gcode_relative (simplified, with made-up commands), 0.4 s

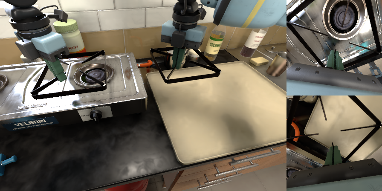R 580 -207 984, -1 0 -100, -67 -74 1, 3. L 578 149 994, 0 0 -100, -68 -74 0, 3. Base. Head -12 45. Camera 219 -17 1232, 69 -15 -71, -21 -98 0

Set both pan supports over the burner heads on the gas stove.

T1 G91 G1 X0.0 Y0.0 Z0.0 A0.0 B0.0 C0.0 S0.1
T2 G91 G1 X0.0 Y0.0 Z0.0 A0.0 B0.0 C0.0 S0.0
M100 (base) 0.2 69.2 -0.2
